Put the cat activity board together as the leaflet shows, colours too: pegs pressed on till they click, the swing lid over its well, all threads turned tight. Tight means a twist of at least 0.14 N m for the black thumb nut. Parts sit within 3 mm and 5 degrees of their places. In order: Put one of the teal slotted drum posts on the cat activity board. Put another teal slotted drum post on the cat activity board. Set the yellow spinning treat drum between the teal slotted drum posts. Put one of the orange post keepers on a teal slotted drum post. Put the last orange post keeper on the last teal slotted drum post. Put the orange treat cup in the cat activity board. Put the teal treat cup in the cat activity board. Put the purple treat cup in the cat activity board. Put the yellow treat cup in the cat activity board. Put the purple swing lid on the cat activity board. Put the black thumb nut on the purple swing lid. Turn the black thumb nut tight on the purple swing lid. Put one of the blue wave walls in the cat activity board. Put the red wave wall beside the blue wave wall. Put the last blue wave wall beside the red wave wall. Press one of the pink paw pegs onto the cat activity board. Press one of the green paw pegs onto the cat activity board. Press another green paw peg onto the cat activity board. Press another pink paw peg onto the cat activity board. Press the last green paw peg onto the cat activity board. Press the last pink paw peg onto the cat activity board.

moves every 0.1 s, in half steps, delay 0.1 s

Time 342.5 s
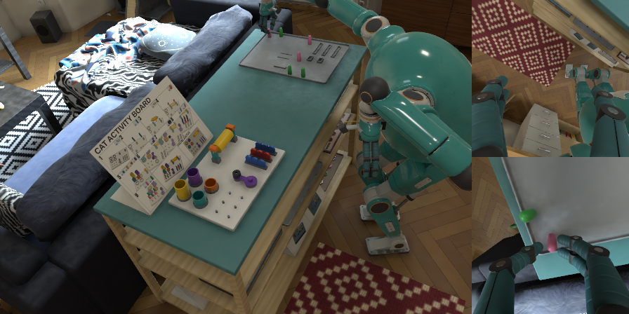C546 R507771718499600501435500424022t500480645i512519647m488519647e569718676 L567730454500600500504500600126t500575645i512426647m488426647e617707411

hold
Rt500505500i500494500m500495500
R501500497499500498500
Rt500505500i500494499m500495500
R500500500t500505500i500494499m500495500
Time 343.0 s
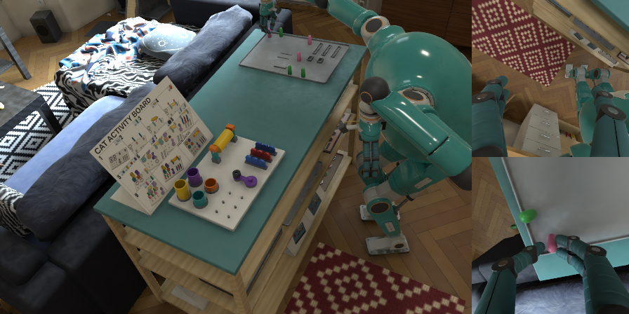C546 R507771718500600501435501424014t500484645i512515647m488515647e569718676 L567730454500600500504500600126t500575645i512426647m488426647e617707411

Rt500505500i500494500m500495500
Rt500505500m500495500
Rt500501500i500499500m500499500
Rt500509496i500494497m500493497
Rt500518491i500488494m500486494
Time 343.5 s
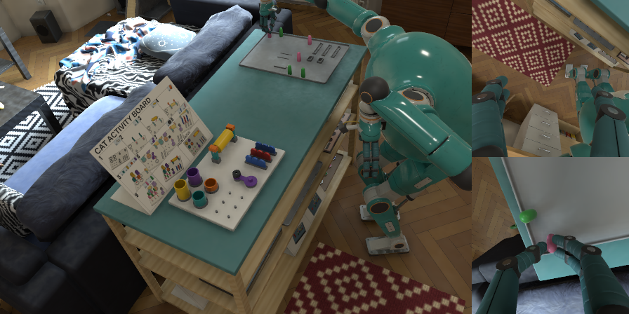C546 R507771718500600501435501424008t500487646i512511647m488513647e569718676 L567730454500600500504500600126t500575645i512426647m488426647e617707411

Rt500523487i500483491m500481491
R500498500
R500492500t500521489i500483492m500481491
R500482500
